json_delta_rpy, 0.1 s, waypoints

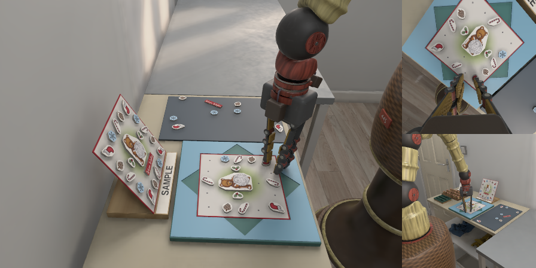R 528 214 39, 0 0 -100, 73 -68 0, 27. Camera 655 710 495, 6 -78 -63, -100 -8 0

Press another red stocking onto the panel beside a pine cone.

{"arm": {"position": {"x": 0.9, "y": -9.9, "z": 10.0}, "rotation": {"roll": 0.2, "pitch": 0.0, "yaw": 0.3}, "grip": 0.24}}
